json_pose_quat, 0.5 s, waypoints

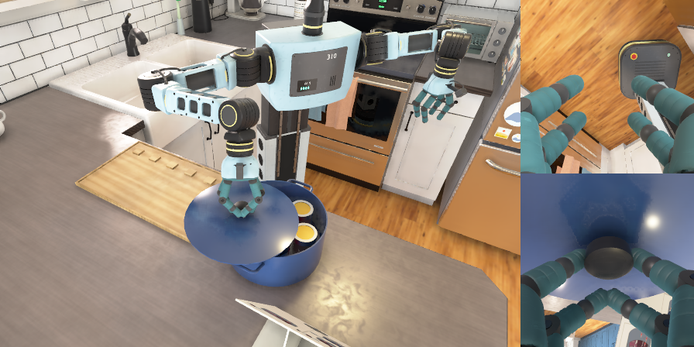R 491 -396 196, 36 -14 -92, 34 94 -1, 30, tips 18 -22 131, 19 25 132, -19 5 125, -19 -5 125. L 330 297 220, 0 0 -100, -5 -100 0, 38, tips 18 27 131, 19 -27 131, -19 -27 131, -19 27 131. Base. Camera 1011 -558 754, -72 29 -64, 37 93 1
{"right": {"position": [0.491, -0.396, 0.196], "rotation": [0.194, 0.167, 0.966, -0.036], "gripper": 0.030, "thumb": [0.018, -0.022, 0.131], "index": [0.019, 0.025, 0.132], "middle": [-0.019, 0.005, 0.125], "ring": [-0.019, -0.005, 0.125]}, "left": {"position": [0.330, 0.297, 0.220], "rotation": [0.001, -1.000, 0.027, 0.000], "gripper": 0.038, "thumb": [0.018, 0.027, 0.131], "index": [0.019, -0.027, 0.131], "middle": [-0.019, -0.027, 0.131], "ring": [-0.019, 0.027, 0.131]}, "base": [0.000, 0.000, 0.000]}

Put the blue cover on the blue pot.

{"right": {"position": [0.485, -0.301, 0.198], "rotation": [0.199, 0.107, 0.974, -0.022], "gripper": 0.016, "thumb": [0.018, 0.007, 0.118], "index": [0.019, -0.020, 0.106], "middle": [-0.019, -0.017, 0.111], "ring": [-0.019, 0.017, 0.111]}, "left": {"position": [0.330, 0.298, 0.220], "rotation": [0.000, -1.000, 0.027, -0.001], "index": [0.019, -0.028, 0.131]}}
